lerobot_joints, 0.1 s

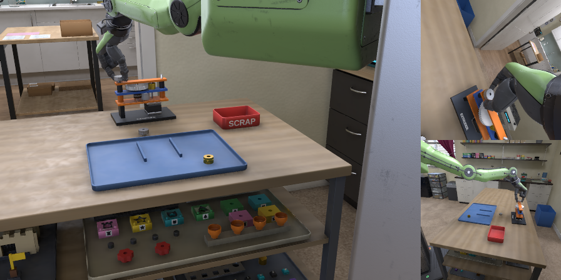R joints 59 18 37 -64 -12, 713 -402 988, -14 -26 -96, 99 -12 -11, 17, tips 15 25 124, 14 70 125, 7 45 63, -10 43 56. Torso joints 785. Base. Camera -135 445 1245, 51 -78 -36, -84 -54 -1
{"j1.pos": 58.8, "j2.pos": 18.3, "j3.pos": 36.6, "j4.pos": -64.0, "j5.pos": -12.4, "grip.pos": 18, "thumb_x.pos": 14.8, "thumb_y.pos": 25.2, "thumb_z.pos": 123.7, "index_x.pos": 14.5, "index_y.pos": 70.4, "index_z.pos": 125.2, "middle_x.pos": 6.6, "middle_y.pos": 44.5, "middle_z.pos": 63.3, "ring_x.pos": -10.3, "ring_y.pos": 42.6, "ring_z.pos": 55.9, "t1.pos": 784.9, "forward.pos": 0.0, "left.pos": 0.0, "turn_left.pos": 0.0}

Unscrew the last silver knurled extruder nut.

{"j1.pos": 61.4, "j2.pos": 19.5, "j3.pos": 31.6, "j4.pos": -65.1, "j5.pos": 14.2, "grip.pos": 20, "thumb_x.pos": 14.8, "thumb_y.pos": 22.8, "thumb_z.pos": 123.7, "index_x.pos": 14.5, "index_y.pos": 70.1, "index_z.pos": 124.6, "middle_x.pos": 6.6, "middle_y.pos": 44.5, "middle_z.pos": 69.3, "ring_x.pos": -10.3, "ring_y.pos": 39.6, "ring_z.pos": 61.9, "t1.pos": 784.8, "forward.pos": 0.0, "left.pos": 0.0, "turn_left.pos": 0.0}
